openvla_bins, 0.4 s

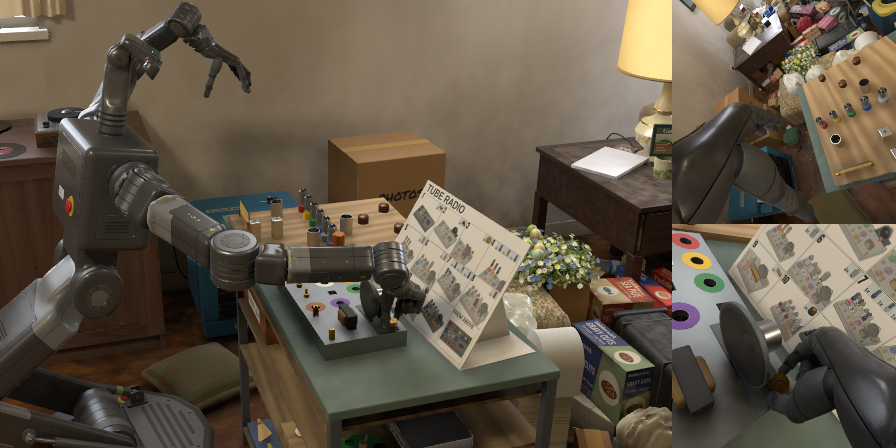R 123 208 1921, -16 86 48, 58 -31 75, 13, tips 16 27 124, 15 65 125, 7 45 70, -10 42 62, -22 41 56. L -294 -360 2378, -1 92 39, -88 18 -44, 96, tips 15 12 123, 21 -106 124, 4 -106 125, -13 -107 122, -28 -104 102. Base. Camera 1006, 1 -92 -39

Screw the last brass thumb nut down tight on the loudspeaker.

128 128 128 128 128 128 22 114 133 128 141 124 128 128 128 128 128 128 128 128 128 128 128 128 128 128 128 128 255 128 128 128 128 128 128 128 128 128 128 128 128 128 128 128 128 128 128
